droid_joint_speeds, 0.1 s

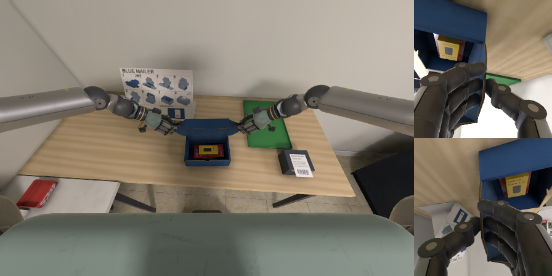R joints 90 61 -107 105 -35 20 -28, 547 -161 172, 14 68 -72, -98 22 1, 0, tips 0 -9 144, 23 3 145, 0 7 146, -23 8 147. L joints 95 60 -115 107 -31 18 -25, 546 157 173, 16 -68 -72, 97 24 -2, 0, tips 0 9 145, 23 -5 145, 0 -7 147, -23 -9 146. Torso joints 783. Base. Head 0 56. Camera 129 0 697, 56 0 -83, 0 -100 0

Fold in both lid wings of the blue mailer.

[-0.13, 0.21, 0.07, 0.54, 0.17, -0.77, 0.57, 1.00, 0.000, 0.000, 0.000, 0.000, 0.000, 0.000, 0.000, 0.000, 0.000, 0.000, 0.000, 0.000, -0.10, 0.19, 0.07, 0.52, 0.10, -0.79, 0.53, 1.00, 0.000, 0.000, 0.000, 0.000, 0.000, 0.000, 0.000, 0.000, 0.000, 0.000, 0.000, 0.000, 0.002, 0.000, 0.000, 0.00, 0.00, 0.00]
